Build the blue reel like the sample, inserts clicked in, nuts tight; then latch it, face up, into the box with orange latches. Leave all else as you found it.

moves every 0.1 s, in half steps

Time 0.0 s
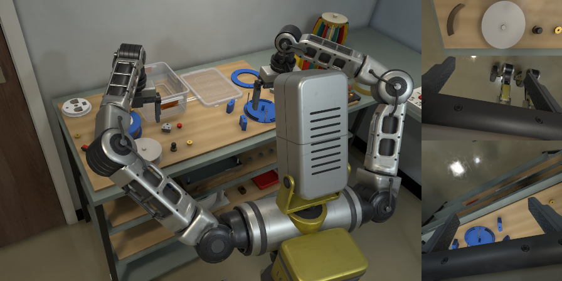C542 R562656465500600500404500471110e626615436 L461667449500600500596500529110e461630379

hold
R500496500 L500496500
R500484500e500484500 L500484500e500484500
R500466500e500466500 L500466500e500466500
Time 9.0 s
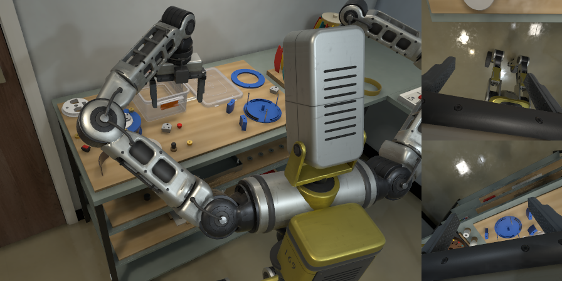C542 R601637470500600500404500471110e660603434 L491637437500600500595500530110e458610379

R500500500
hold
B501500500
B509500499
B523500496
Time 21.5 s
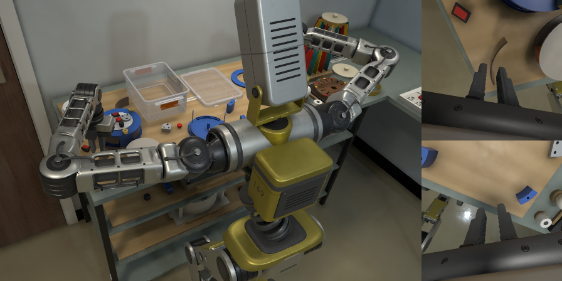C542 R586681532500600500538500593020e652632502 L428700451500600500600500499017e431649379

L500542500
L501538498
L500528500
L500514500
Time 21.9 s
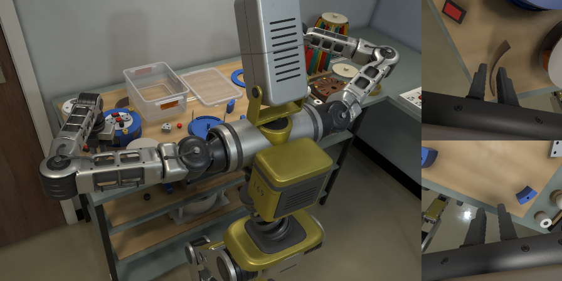C542 R586681532500600500538500593020e652632502 L428708451500600500600500499017e431650379

L500504500
hold
hold
L500500500500500500495
hold
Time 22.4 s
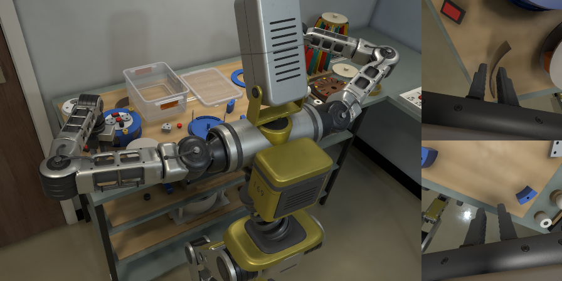C542 R586681532500600500538500593020e652632502 L428709451500600500600500499015e431650379

L500500500500500500495
L500500500500500500496
hold
L500500500500500500497
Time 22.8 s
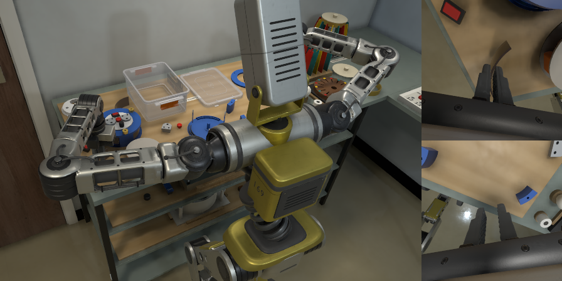C542 R586681532500600500538500593020e652632502 L428709451500600500600500499006e431650379

hold
hold
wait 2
L500484500
L502466501
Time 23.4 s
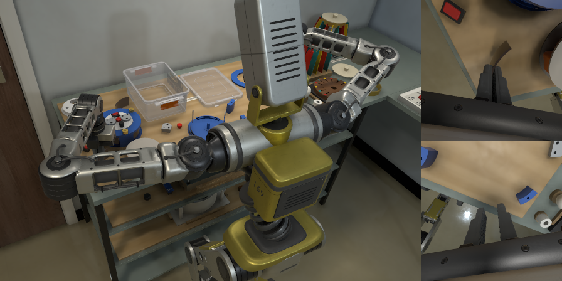C542 R586681532500600500538500593020e652632502 L428708451500600500600500499003e431650379

L512440510500506500500
L529422524498516499500
L557434547498530499500e491454552
L583462569500542500500
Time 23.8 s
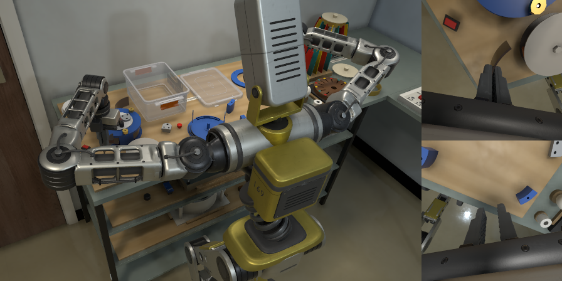C542 R586681532500600500538500593020e652632502 L435694456500600500599500487003e430644384

L597480577500548500500
L601488579501550498500
L600488580501550498500
L601488581501550498500e520456610
